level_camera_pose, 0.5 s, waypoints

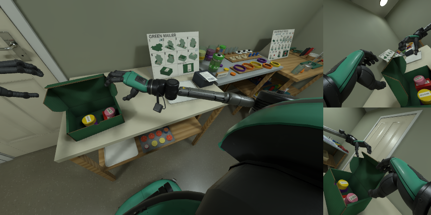R -162 297 339, -77 62 13, -61 -78 11, 72, tips 15 3 124, 21 90 125, 4 90 125, -12 90 121, -27 92 108. L -417 254 303, 57 62 54, -44 78 -44, 68, tips 15 -5 125, 21 -88 125, 4 -88 125, -12 -89 122, -28 -91 109. Base. Head -30 42. Camera 484, 5 75 66, 100 -7 0
R460574335423562513439422511072t500500500i500500500m500500500r500500500l500500500 L396564326557562554456578456068t500500500i500500500m500500500r500500500l500500500 B500500500 E500500

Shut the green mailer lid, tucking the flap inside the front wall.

R453566353423561482441421487068t500502500i500498500m500498500l500499501 L396564326557562553456578456068
